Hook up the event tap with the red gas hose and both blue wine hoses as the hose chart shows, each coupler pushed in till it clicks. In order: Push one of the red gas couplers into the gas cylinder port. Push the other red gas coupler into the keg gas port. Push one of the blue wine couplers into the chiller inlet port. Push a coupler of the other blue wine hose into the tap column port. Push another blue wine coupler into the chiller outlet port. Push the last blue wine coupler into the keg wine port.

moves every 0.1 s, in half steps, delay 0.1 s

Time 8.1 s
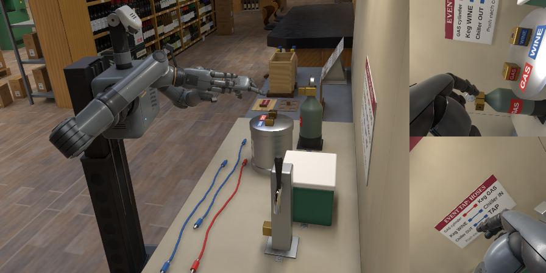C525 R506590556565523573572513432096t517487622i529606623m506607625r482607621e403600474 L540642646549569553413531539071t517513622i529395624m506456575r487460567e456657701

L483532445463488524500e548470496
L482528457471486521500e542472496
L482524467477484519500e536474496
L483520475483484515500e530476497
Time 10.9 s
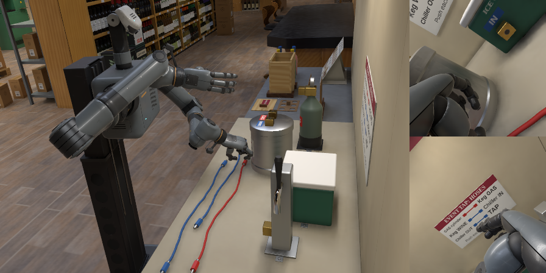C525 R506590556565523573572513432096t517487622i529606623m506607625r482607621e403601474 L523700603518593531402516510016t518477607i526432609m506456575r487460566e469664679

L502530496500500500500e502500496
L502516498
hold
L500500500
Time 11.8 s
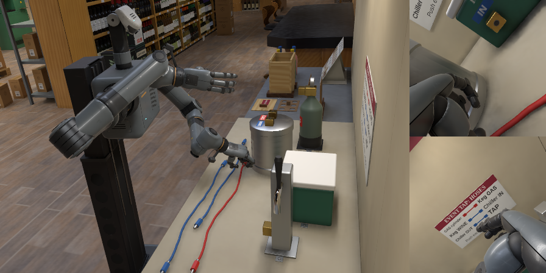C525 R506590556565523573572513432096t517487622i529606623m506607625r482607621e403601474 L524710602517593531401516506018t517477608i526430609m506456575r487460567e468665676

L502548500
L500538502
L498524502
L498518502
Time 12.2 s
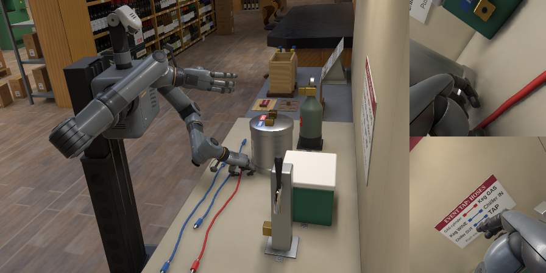C525 R506590556565523573572513432096t517487622i529606623m506607625r482607621e403600474 L524717602517593531402517504016t516476607i526430609m506456575r487460567e467667675

Lt502502502
Lt503503502
L502514504t504504503
Lt504500503i500503500
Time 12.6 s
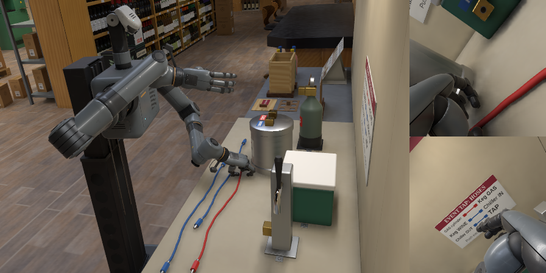C525 R506590556565523573572513432096t517487622i529606623m506607625r482607621e403601474 L524717602517594531401516504016t515475605i526430609m506456575r487460567e466667675

L502508504t503498503i500505500
L502504504
L502504504t502497502i500505500
L504502504i500505500
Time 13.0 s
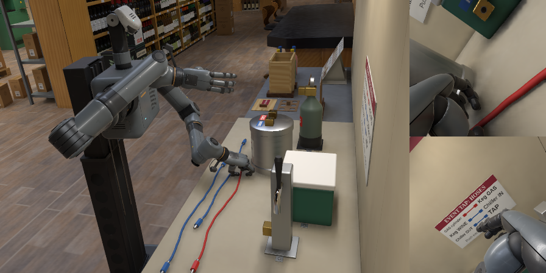C525 R506590556565523573572513432096t517487622i529606623m506607625r482607621e403601474 L524717602517594531401516504012t516474607i526435609m506456575r487460567e466667675

Li499505500
L502502502t501498500i500505500
Lt501497500i500505500
L502500502t501497500i500505500
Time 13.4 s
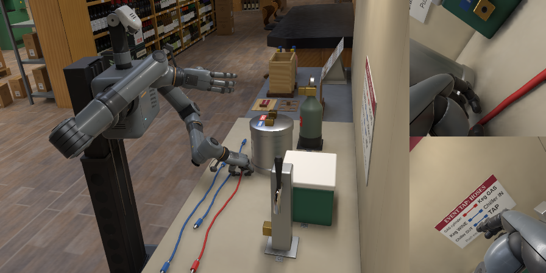C525 R506590556565523573572513432096t517487622i529606623m506607625r482607621e403601474 L524717602517593531401516504007t517471607i525440609m506456575r487460567e466667675

Lt501497501i500505500
Lt500497501i499505500
L500500500t500496500i499505500
Lt500496500i500505500
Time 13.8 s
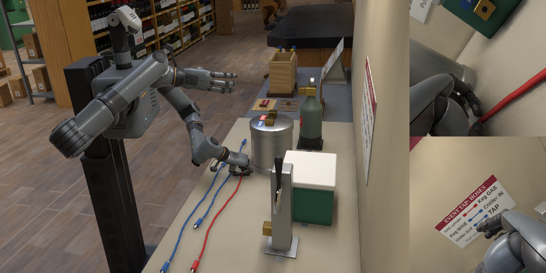C525 R506590556565523573572513432096t517487622i529606623m506607625r482607621e403601474 L524717602517593531401517504000t517467608i524447609m506456575r487460567e466667675

Lt500495500i500505499
Li499505498
Lt500499499i500502499
Lt501491495i499509494m500500498r500500498
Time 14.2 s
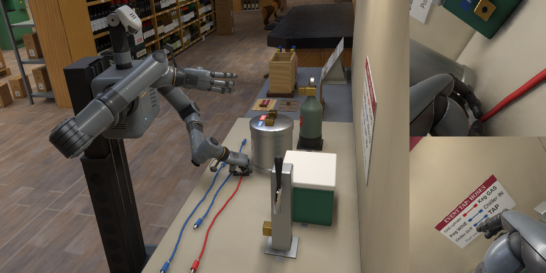C525 R506590556565523573572513432096t517487622i529606623m506607625r482607621e403601474 L524717602517593531401517504000t517466609i524449610m506456575r487460567e466667675

Lt503483491i499515489m500500497r500500497
L500502500t503480489i499518486
L500502500t503480489m500500497r500500497
Lt503479488i498519485m500500497r500500497
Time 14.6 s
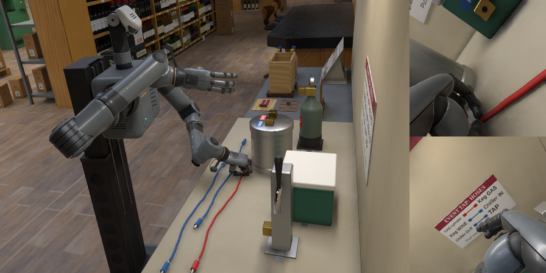C525 R506590556565523573572513432096t517487622i529606623m506607625r482607621e403601474 L524717602517593531401517504000t517465608i524449609m506456572r487460564e466667675

Lt504478487i499520484m500500497
Lm500500497r500500497
Lm500500497r500500497
L498502492m500500497
L493502484m500500497r500499497
L489504472m500500497
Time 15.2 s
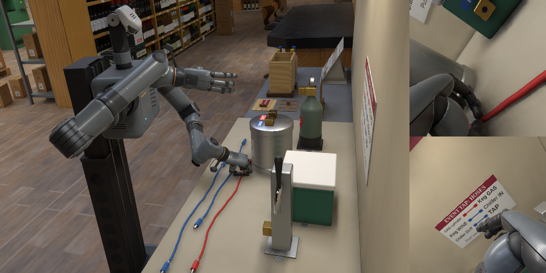C525 R506590556565523573572513432096t517487622i529606623m506607625r482607621e403601474 L524717601517593531401517504000t517465608i524450609m506456567r487460559e466667674

L486502465
L484502455m500499498r500499499
L482504451
L480502449r500499499
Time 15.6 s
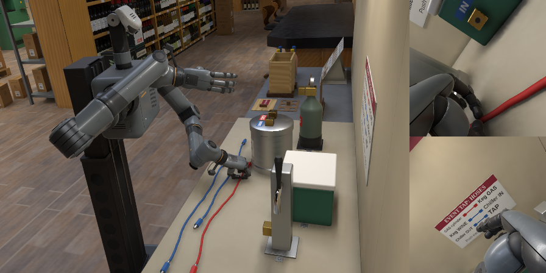C525 R506590556565523573572513432096t517487622i529606623m506607625r482607621e403601474 L521717595517593531401517504000t517465608i524450609m506456564r487458557e466669668

L482502449
L484502451
L484502457
L484502463
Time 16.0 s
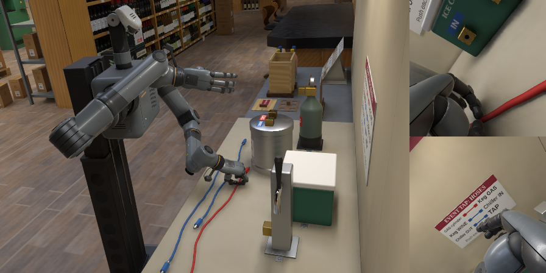C525 R506590556565523573572513432096t517487622i529606623m506607625r482607621e403600474 L517717583517593532401517504000t517465608i524450609m506455563r486457556e466670656

L489502470
L493502482
hold
hold
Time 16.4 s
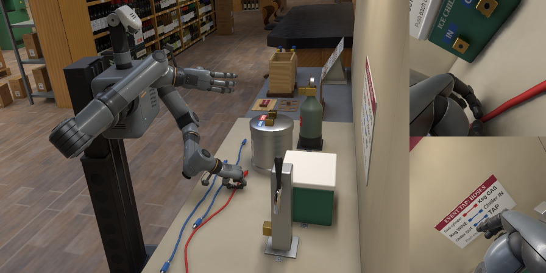C525 R506590556565523573572513432096t517487622i529606623m506607625r482607621e403600474 L516717578517593532401517504000t517465608i524450609m506455563r486457556e465670653

hold
Lt503480489i499517486m500500501r500500501
Lt501492496i500503494m500501505r500501504
Lt500506500i501487499m500501509r500503507
Lt500512500i502481500m500499508r500501506
Lt500516501i502481500m500500506r500500506
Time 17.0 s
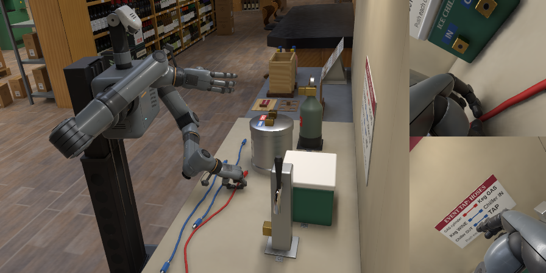C525 R506590556565523573572513432096t517487622i529606623m506607625r482607621e403601474 L515717578517593531401517504000t517464607i525446608m506456568r487459560e465670653

Lt500515501i501489501m500500504r500500505
Lt500511501i500497500
hold
L500496504
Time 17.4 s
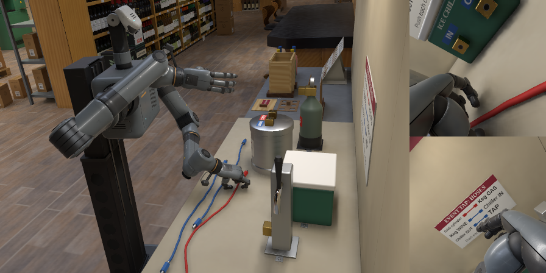C525 R506590556565523573572513432096t517487622i529606623m506607625r482607621e403601474 L516717578517593531401517504020t517480607i526429609m506456575r487460567e466670652

L504480508t501504501
L517472525500504500500t501500500
L532476553498510498500t500496500
L539484570498516498500t500495500e516484587
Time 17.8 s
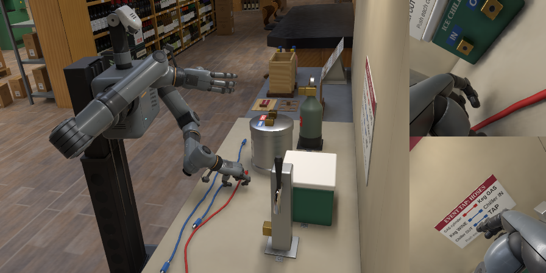C525 R506590556565523573572513432096t517487622i529606623m506607625r482607621e403601474 L518713582518594531402516507023t518483608i526430609m506456575r487460567e467670660

L537484572498524498500t500495500e517474597
L535476566500526500500
L527470555502522502500
L518470539502516502500
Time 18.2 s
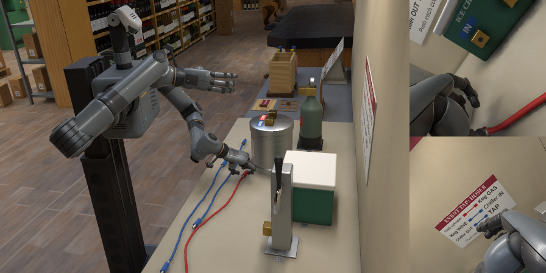C525 R507590556564523573572513432096t517487622i529606623m506607625r482607621e403601474 L525709595523594527404517521018t518478608i526430609m506456575r487460567e469665675

L509476526502512502500
L505484514
L500492506500502500500
hold
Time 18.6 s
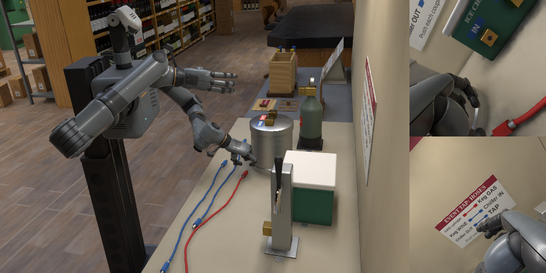C525 R506590556565523573572513432096t517487622i529606623m506607625r482607621e403601474 L528704601524594526406516530018t518477608i526430609m506456575r487460567e469661684

hold
hold
L504526498500498500500
L506550496500496500500
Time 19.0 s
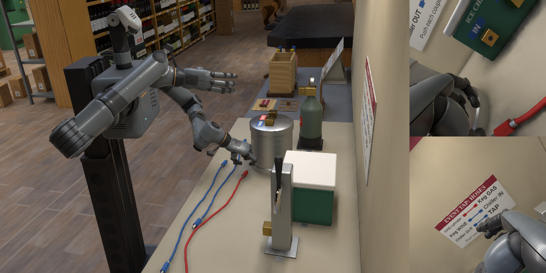C525 R506590556565523573572513432096t517487622i529606623m506607625r482607621e403601474 L528706601524594526406516530018t518477608i526430609m506456575r487460567e469661684

L504558498500496500500e497508486
L502554500
L500540500
L498528500
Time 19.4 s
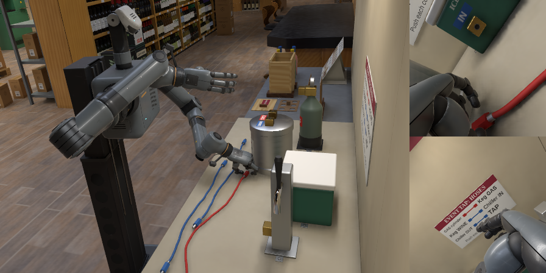C525 R506590556565523573572513432096t517487622i529606623m506607625r482607621e403600474 L529717601524593526405516528018t517477607i526430609m506456575r487460567e468663681

L498514502
hold
Lt502502501
hold
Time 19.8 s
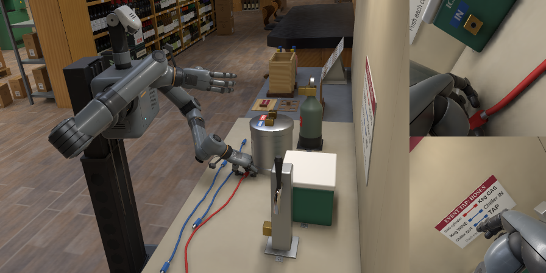C525 R506590556565523573572513432096t517487622i529606623m506607625r482607621e403601474 L528717601524594526405516528017t516476606i526430609m506456575r487460567e468663681

Lt502501502i500503500
L500506502t502498502i500505500
L500504502t501497502
L502504502t501497501i499505500
